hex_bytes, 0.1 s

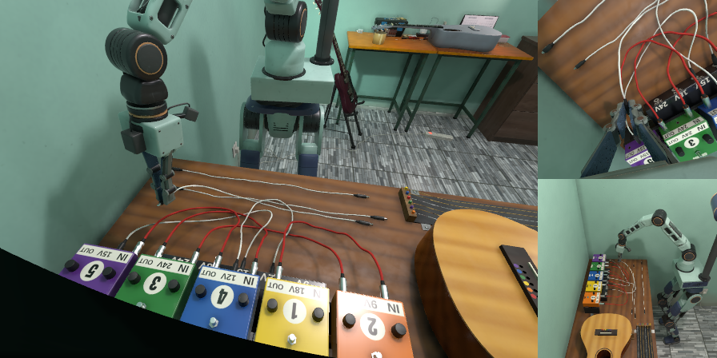R -224 406 380, -8 99 -12, 86 1 -50, 9. Base. Camera 545, 1 69 73, 100 -1 0

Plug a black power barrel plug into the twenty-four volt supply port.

74E9148377C57F96D4FF8800800800
